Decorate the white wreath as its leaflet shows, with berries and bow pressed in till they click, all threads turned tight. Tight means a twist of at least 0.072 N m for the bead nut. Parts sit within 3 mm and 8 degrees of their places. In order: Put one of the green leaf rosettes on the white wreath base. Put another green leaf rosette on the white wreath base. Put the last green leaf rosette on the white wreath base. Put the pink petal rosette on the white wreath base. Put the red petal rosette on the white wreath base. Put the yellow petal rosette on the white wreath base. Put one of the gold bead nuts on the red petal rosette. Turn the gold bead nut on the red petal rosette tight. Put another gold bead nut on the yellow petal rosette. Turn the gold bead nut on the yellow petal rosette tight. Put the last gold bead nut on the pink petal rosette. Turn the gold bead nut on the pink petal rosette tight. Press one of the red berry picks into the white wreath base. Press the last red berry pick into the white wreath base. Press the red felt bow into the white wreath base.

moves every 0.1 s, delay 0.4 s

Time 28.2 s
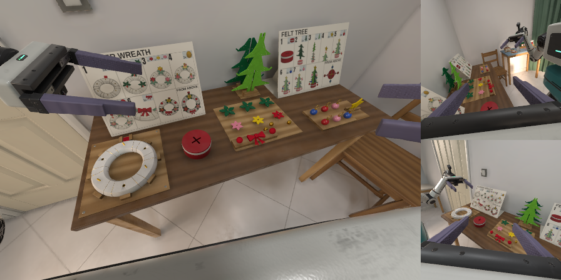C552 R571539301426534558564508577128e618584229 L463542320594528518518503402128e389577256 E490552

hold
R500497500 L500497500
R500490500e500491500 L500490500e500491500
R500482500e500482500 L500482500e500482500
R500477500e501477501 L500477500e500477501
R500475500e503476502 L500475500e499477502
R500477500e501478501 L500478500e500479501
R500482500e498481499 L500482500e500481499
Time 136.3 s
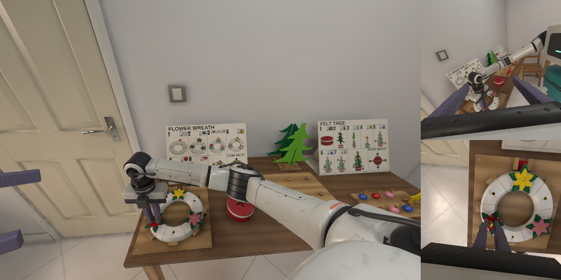C530 R447635334499600500598501482017e522575322 L428549290576528558560503420128e390584201 E464530

R500500500500508500500
R500500500500503500500
hold
hold
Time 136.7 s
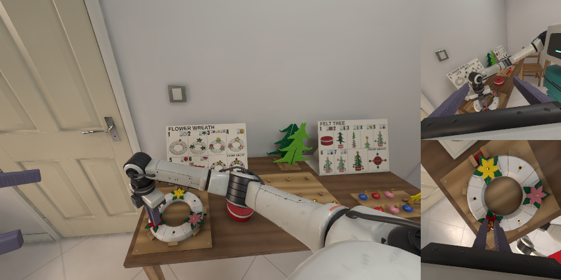C530 R447635334499600500577501436017e521577321 L428549290576528558560503420128e390584201 E464530

R500500500500516500500
R500500500499529500500
R500500500500523500500
R500500500500511500500
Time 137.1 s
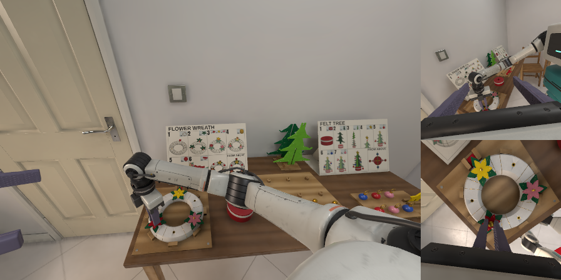C530 R447635334499600500572501431016e521577321 L428549290576528558560503420128e390584201 E464530

hold
hold
hold
R500500500500501500510
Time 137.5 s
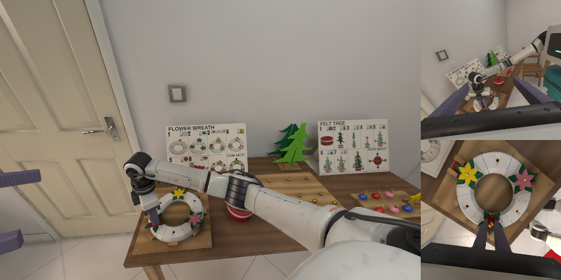C530 R447635334499600500550500414017e521579320 L428549290576528558560503420128e390584201 E464530

R500500500500501500508
hold
hold
hold
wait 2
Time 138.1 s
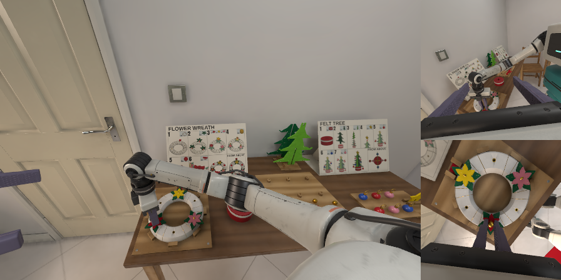C530 R447635334499600500548500412018e521579320 L428549290576528558560503420128e390584201 E464530

hold
R500490500500499500503e497499499
R502479500
R509471501500495500500
R520469504500492499500e516487515
R534479507500491500500e534485522
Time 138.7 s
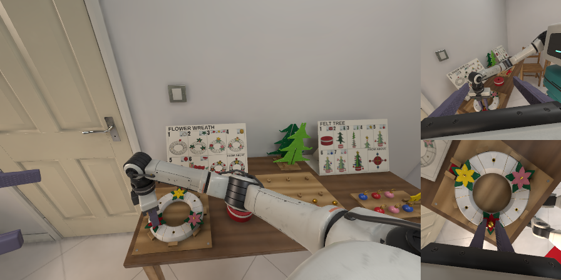C530 R447635334499600500547500412025e521579320 L428549290576528558560503420128e390584201 E464530

R546492507500490500500e549483524
R551499508499490499500e554485519
R552501508499491499500e552492511
R552501507499491499500
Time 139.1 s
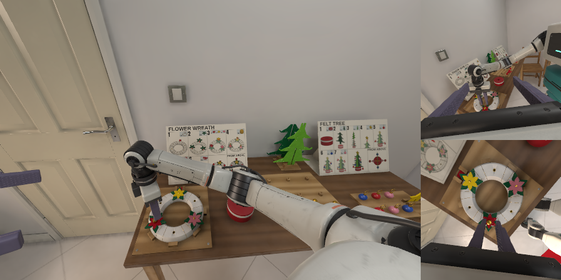C530 R452624335499600500553501415028e524576323 L428549290576528558560503420128e390584201 E464530

R552501508499491499500
R552501508499491500500
R551501508499491500500
R551500508499491499500
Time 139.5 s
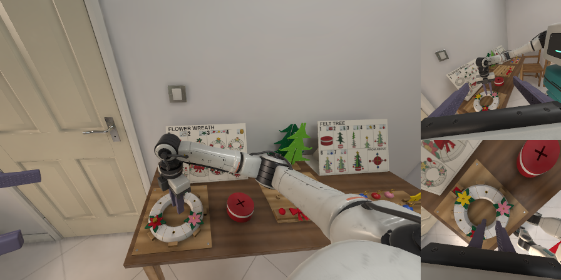C530 R473622338499600501565501424028e546570331 L428549290576528558560503420128e390584201 E464530

R551501508500491499500
R551501508500491499500
R551500508500491499500
R551500509500491500500
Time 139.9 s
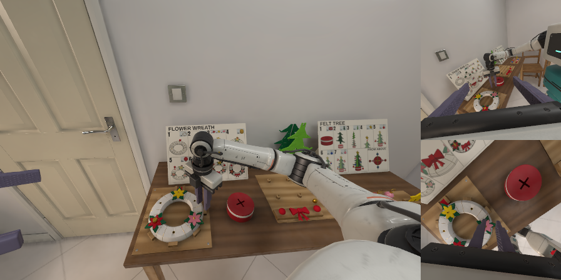C530 R498622342499600500576501435028e575566329 L428549290576528558560503420128e390584201 E464530

R551500508499491500500
R551500508499491500500
R551500508500491499500
R551500508500491499500
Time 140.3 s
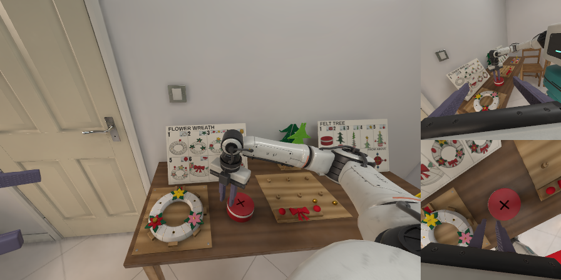C530 R518622345500600500584501445028e590560324 L428549290576528558560503420128e390584201 E464530

R551500508500491500500
R551501508500491500500
R551500508500491500500
R551500508500491500500
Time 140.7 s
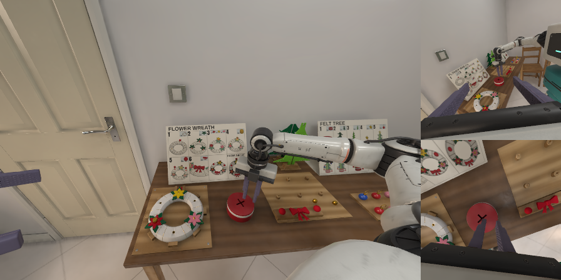C530 R541622349500600500591500458028e607547313 L428549290576528558560503420128e390584201 E464530

R551500509500491499500
R551500508500491499500
R551500508500491500500
R551500508500491500500
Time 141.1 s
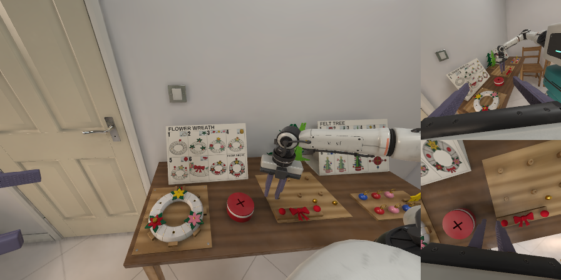C530 R567622353499600500596501472028e617530300 L428549290576528558560503420128e390584201 E464530

R551500509501491500500
R550500508501491499500
R549502508500491499500e503504496
R541508507500492500500
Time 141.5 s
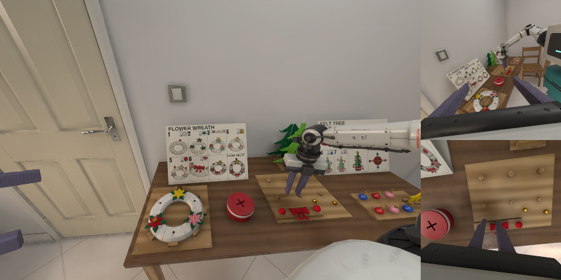C530 R589622356499600500599500486028e618523294 L428549290576528558560503420128e390584201 E464530

R531516505500494500500
R518524503500496499500
R507528501
R502524500
